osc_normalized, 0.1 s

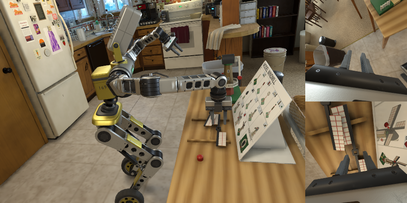R 516 -389 55, 0 0 -100, 96 -27 0, 42. L 431 300 235, 65 0 -76, -63 -56 -53, 28. Base. Camera 291 -1251 624, -7 90 -43, 99 0 -16

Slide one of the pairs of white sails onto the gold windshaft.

[-0.001, 0.062, 0.004, 0.003, -0.011, -0.027, 0.24, 0.000, 0.000, 0.000, 0.000, 0.000, 0.000, 0.50, 0.000, 0.000, 0.000]
